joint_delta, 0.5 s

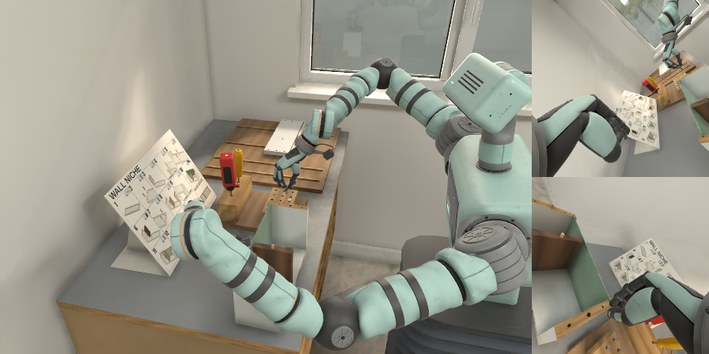R joints 110 68 -97 114 89 -56 71, 520 -127 231, 0 1 -100, 91 42 1, 2, tips 14 31 104, 20 44 105, 5 47 105. L joints 68 42 9 67 119 -115 -3, 618 269 356, 21 -36 -91, -45 79 -42, 0, tips 18 -37 67, 14 -40 105, 5 -37 63. Torso joints 241. Base. Camera 303 909 912, 22 -82 -52, -97 -25 -2

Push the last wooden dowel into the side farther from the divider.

R487458500517445490575498t500504499i499499500m500497499 L500500500500501500500500t500500500i500500500m500501501 B500500500
